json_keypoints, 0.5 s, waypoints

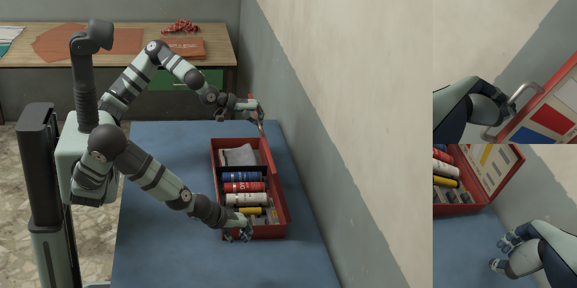R 491 -310 154, 16 7 -99, 93 33 17, 19, tips 12 23 104, 18 55 105, 4 55 106, -11 55 102. L 612 119 289, 51 -1 -86, -86 0 -51, 0, tips 13 -37 103, 17 -43 105, 4 -39 104, -11 -41 102. Base. Camera 317 -1406 1132, 8 85 -52, 100 -8 3
{"right": {"points": [471.7, -318.4, 272.6, 472.3, -316.7, 151.0, 508.8, -303.5, 157.8], "thumb": [12.1, 23.1, 104.2], "index": [17.5, 54.9, 105.4], "middle": [3.7, 55.4, 105.6], "ring": [-10.8, 55.3, 102.4]}, "left": {"points": [550.4, 120.1, 391.6, 603.7, 119.3, 283.6, 620.8, 119.3, 293.9], "thumb": [12.9, -36.6, 103.4], "index": [17.2, -43.3, 104.8], "middle": [3.9, -39.1, 104.0], "ring": [-11.2, -40.8, 102.5]}, "base": [0.0, 0.0, 0.000]}

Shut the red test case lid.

{"right": {"points": [470.9, -318.6, 273.1, 471.5, -316.7, 151.5, 508.0, -303.6, 158.3], "thumb": [12.1, 22.3, 104.2], "middle": [3.7, 55.3, 105.5], "ring": [-10.8, 55.3, 102.5]}, "left": {"points": [534.4, 120.0, 389.4, 589.8, 119.9, 282.5, 606.7, 119.9, 293.2], "thumb": [14.7, -53.1, 96.0], "index": [17.2, -35.6, 101.1], "middle": [3.4, -35.9, 102.2], "ring": [-10.5, -38.4, 101.8]}, "base": [-0.2, 0.0, 0.000]}
